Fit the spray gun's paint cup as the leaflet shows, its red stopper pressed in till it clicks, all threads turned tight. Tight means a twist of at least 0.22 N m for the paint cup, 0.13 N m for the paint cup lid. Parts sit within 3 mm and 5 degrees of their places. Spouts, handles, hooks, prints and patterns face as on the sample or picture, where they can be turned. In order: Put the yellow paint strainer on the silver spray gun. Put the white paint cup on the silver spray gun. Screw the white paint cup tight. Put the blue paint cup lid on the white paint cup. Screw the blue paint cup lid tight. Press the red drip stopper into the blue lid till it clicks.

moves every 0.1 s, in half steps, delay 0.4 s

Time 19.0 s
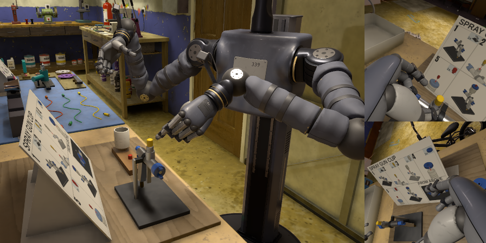C521 R448547524546534418413535466096t515488623i523605624m505606625r488565615l474577609e463595605 L490575439424563517524502597023t516480625i515426626m506457574r490460566l479461559e601571421

R500502500501498501500t500504501i500493501m500496500r500500497l500501496 L501498499500498500500
R500510497504492507500t500511501i500492501m500489500 L515494489501494504500
R502520493506486516500t500508501i501493500 L532490479502488509500
R502532487512478525500t500506500i501496500m500495500 L551486467502482511500e551500497
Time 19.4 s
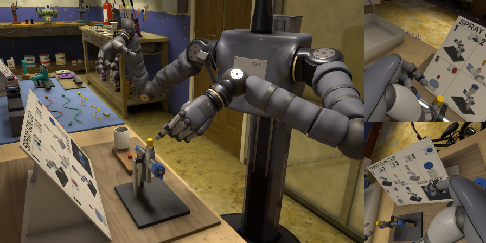C521 R448547524546534418413535466096t515488623i523606624m506606625r490540569l479538562e463595605 L490575439424563517524502597023t516480625i515426626m506457574r490460566l478461559e601571421

R502542485515470532500t500504500m500499500 L566480459503478516500e568498498
R501546486517468536500t500511501i499494501m500495500r500500498l501500498 L572478454503476519500e571500503
R502546485517468536500t499500500i500499500m500499500r500500499l501500500 L569480454503476519500e570500506
R502548485517468536500t500497500i500501500 L559480460502478517500
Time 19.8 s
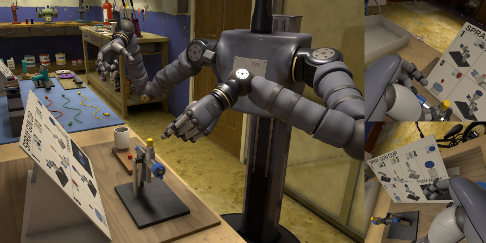C521 R448551523549541423413529461084t515497624i524596625m506596625r490540567l478539560e463595605 L494573436421560513517502598023t516480625i515426626m506457574r490460566l478461559e604572421

R502548485517468536500r500500501l500500501 L550484468501482513500
R502548485518468535500 L537488475501486510500
R504548483517468536500 L526492481501490507500
R505548485517466536500 L515496489
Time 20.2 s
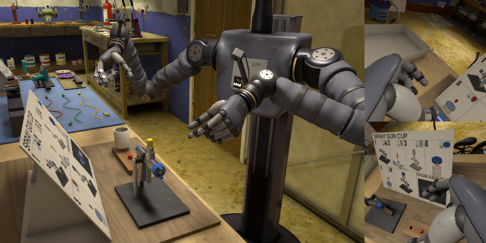C521 R448562520551563442419513442076t515502625i524593626m506594625r490540565l479539559e463594605 L509568425413548499499501600023t516480625i515426626m506457574r490460566l478461559e619572422

R505548485517466536500
R505548485517468536500
R506550486517468536500
R506548486517468536500
